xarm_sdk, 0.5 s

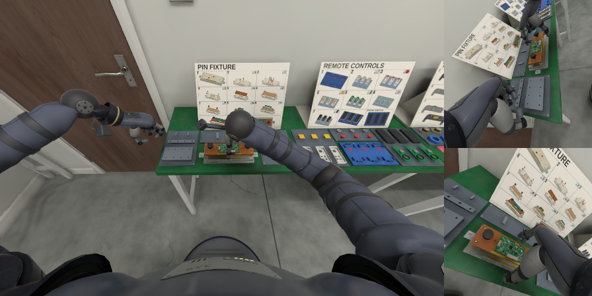R 493 -31 890, -6 3 -100, 99 -8 -6, 85, tips 17 -5 125, 20 101 126, 5 91 126, -10 41 66, -21 39 60. L 493 262 925, 0 0 -100, -58 81 -1, 11, tips 18 -28 106, 17 -66 108, 7 -43 74, -10 -40 66, -21 -39 59. Base. Head 0 52. Camera 125 0 1347, 62 0 -79, 0 -100 0
right.set_servo_cartesian([493.4, -30.6, 890.0, -176.5, -1.5, 85.1])
right.set_gripper_position(757)
right.move_thumb(16.6, -4.8, 124.6)
right.move_index(20.3, 100.7, 125.8)
right.move_middle(4.8, 90.6, 125.6)
right.move_ring(-10.0, 40.7, 65.6)
right.move_little(-21.0, 38.9, 59.7)
left.set_servo_cartesian([492.7, 262.1, 924.7, -179.7, 0.0, -144.4])
left.set_gripper_position(101)
left.move_thumb(17.5, -28.1, 106.1)
left.move_index(17.4, -65.9, 108.3)
left.move_middle(6.5, -43.2, 74.1)
left.move_ring(-9.6, -40.1, 65.9)
left.move_little(-21.2, -38.9, 59.3)
base.move(0.0, 0.0, 0.0)
head.move(0.0, 52.0)

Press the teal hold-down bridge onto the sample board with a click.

right.set_servo_cartesian([494.0, -31.5, 891.9, -176.5, -1.5, 85.1])
right.set_gripper_position(850)
right.move_thumb(15.6, -11.4, 123.3)
right.move_index(23.7, 105.9, 124.9)
right.move_middle(6.5, 106.1, 125.8)
right.move_ring(-10.0, 40.7, 65.0)
right.move_little(-21.5, 38.7, 59.5)
left.set_servo_cartesian([492.7, 262.0, 924.7, -179.7, 0.0, -144.4])
left.set_gripper_position(103)
left.move_thumb(17.4, -28.0, 106.1)
left.move_index(17.3, -65.9, 108.2)
left.move_middle(6.5, -43.3, 74.3)
left.move_ring(-9.7, -40.0, 65.8)
left.move_little(-21.1, -38.8, 59.0)
head.move(-0.1, 52.0)
